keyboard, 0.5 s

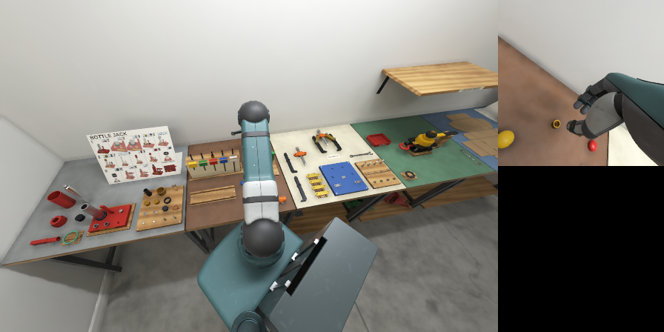R -27 758 815, 0 100 -1, -7 1 100, 24, tips 15 27 125, 22 66 126, 4 67 126. Base. Head -46 52. Camera 866, 0 79 62, 100 0 0

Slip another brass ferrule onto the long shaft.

> d6 f52 w6 e1
